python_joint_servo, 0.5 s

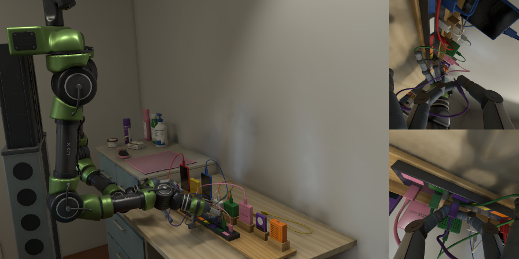R joints -15 -17 103 -63 -33 -68, 535 -142 54, 69 27 -68, -62 71 -34, 54, tips 0 -15 145, 12 103 128, -12 9 143. L joints -57 -21 93 51 66 159, 418 -30 130, 88 -44 -16, 35 39 85, 50, tips 0 14 145, 12 -103 128, -12 -3 143. Torso joints 628. Base. Camera 147 -1555 748, 22 95 -23, 97 -23 -5
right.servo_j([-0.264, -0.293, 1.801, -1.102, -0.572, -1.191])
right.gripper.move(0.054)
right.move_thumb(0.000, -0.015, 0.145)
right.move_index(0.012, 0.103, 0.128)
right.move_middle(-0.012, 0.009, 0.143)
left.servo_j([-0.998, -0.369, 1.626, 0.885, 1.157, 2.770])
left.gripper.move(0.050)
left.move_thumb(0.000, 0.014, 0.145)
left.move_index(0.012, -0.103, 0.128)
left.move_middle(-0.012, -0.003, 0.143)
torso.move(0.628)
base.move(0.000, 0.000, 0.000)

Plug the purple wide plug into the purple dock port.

right.servo_j([-0.456, -0.250, 1.645, -1.493, -0.888, -0.784])
right.gripper.move(0.039)
right.move_thumb(0.000, 0.010, 0.133)
right.move_middle(-0.012, -0.015, 0.129)
left.servo_j([-0.992, -0.369, 1.628, 0.884, 1.151, 2.774])
left.gripper.move(0.036)
left.move_thumb(0.000, 0.010, 0.145)
left.move_middle(-0.012, 0.003, 0.140)
base.move(0.000, 0.000, -0.001)
